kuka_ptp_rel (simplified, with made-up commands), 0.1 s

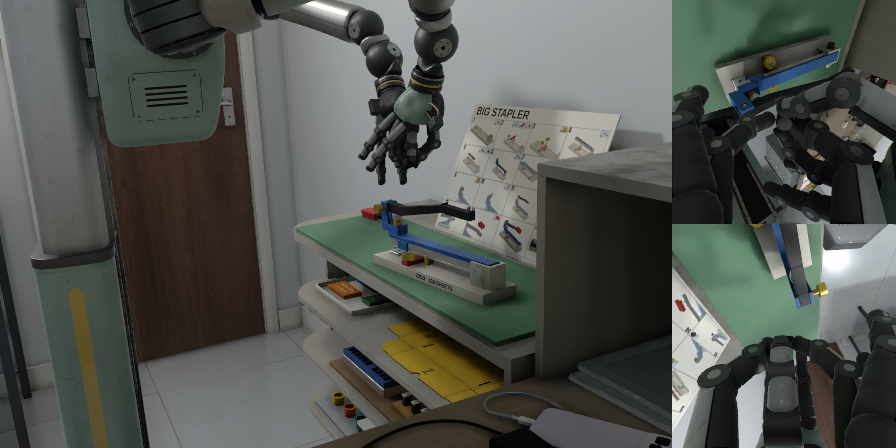R joints 104 14 -107 96 -54 21 -5, 486 78 988, -13 35 -93, -99 -6 12, 12, tips 0 -16 144, 23 83 143, 0 14 146, -23 83 143. L joints 107 49 -118 113 -38 23 -104, 487 86 989, -5 -61 -79, 12 -79 60, 18, tips 0 19 145, 23 -77 145, 0 -16 146, -23 -81 144. Torso joints 754. Base. Camera 30 -1125 1203, 24 94 -25, 96 -26 -6

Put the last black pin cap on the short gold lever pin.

R: GRIP(0.0)
L: PTP_REL {A1 0.19, A2 0.22, A3 0.01, A4 0.11, A5 -0.15, A6 0.15, A7 -0.04}
L: GRIP(28.5)
L: SET_index({index_x 0.0, index_y -7.0, index_z -4.0})
L: SET_ring({ring_x 0.0, ring_y -5.0, ring_z -3.0})
